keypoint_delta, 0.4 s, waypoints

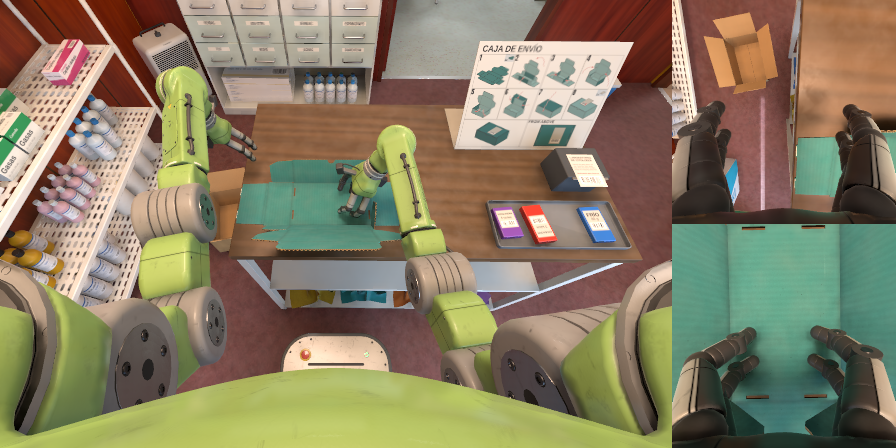R 32 700 438, -40 91 1, 0 -1 100, 60, tips 18 -38 147, 18 38 147, -18 36 146, -18 -39 145. L -316 638 563, 0 98 21, 100 0 -1, 126, tips 18 74 147, 18 -74 147, -18 -74 146, -18 74 147. Base. Head 0 63. Camera 724, 0 89 46, 100 0 0

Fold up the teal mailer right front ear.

R501514498499499498500500498t500499500i500500500m500504502r500502503 L524533512500501493500501493t500500500i500501500m500500500r500500500 B500500500
